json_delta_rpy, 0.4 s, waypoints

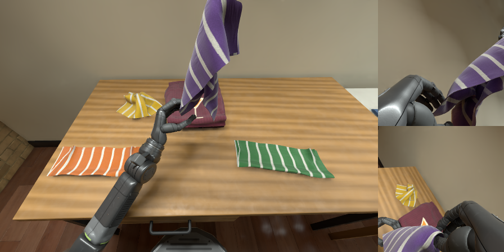R 460 -62 1321, 0 0 -100, 88 48 0, 0, tips 17 43 124, 21 59 124, 4 53 126, -12 51 122, -28 53 109. L 464 1 1044, 35 -92 15, -78 -38 -50, 31, tips 15 -23 125, 21 -70 125, 4 -70 125, -12 -69 122, -28 -74 109. Base. Head 0 46. Camera 120 0 1374, 65 0 -76, 0 -100 0

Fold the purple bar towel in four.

{"right": {"position": {"x": 0.0, "y": 0.1, "z": 0.1}, "rotation": {"roll": 0.0, "pitch": 0.1, "yaw": 0.0}, "thumb": {"thumb_x": 2.1, "thumb_y": 25.4, "thumb_z": -12.6}, "index": {"index_x": -0.8, "index_y": -11.0, "index_z": -4.2}, "middle": {"middle_x": 0.7, "middle_y": -10.8, "middle_z": -5.3}, "ring": {"ring_x": 0.0, "ring_y": 0.6, "ring_z": -0.2}, "little": {"little_x": 0.0, "little_y": 0.5, "little_z": 0.0}}, "left": {"position": {"x": 0.0, "y": 0.0, "z": 0.1}, "grip": 0.19, "thumb": {"thumb_x": -0.5, "thumb_y": -6.2, "thumb_z": -0.4}, "index": {"index_x": 0.0, "index_y": 8.0, "index_z": 0.0}, "middle": {"middle_x": 0.0, "middle_y": 8.0, "middle_z": 0.0}, "ring": {"ring_x": 0.0, "ring_y": 9.7, "ring_z": -1.0}, "little": {"little_x": 0.5, "little_y": 8.0, "little_z": 0.0}}, "base": {"forward": 0.0, "left": -0.1, "turn_left": 0.0}}
